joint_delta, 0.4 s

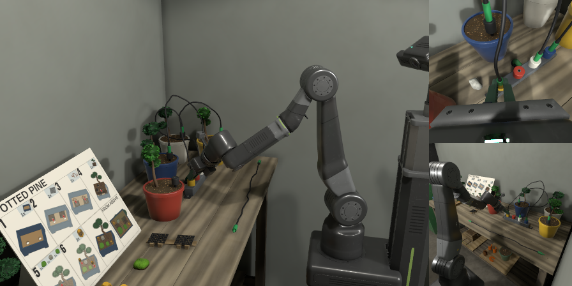R joints -17 22 103 -59 37 91, 602 10 71, 60 -35 -71, -50 -86 0, 11. Torso joints 257. Base. Camera 131 1424 692, 25 -92 -32, -97 -26 -1

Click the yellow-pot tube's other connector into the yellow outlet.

R500495502492501506489 B500500500
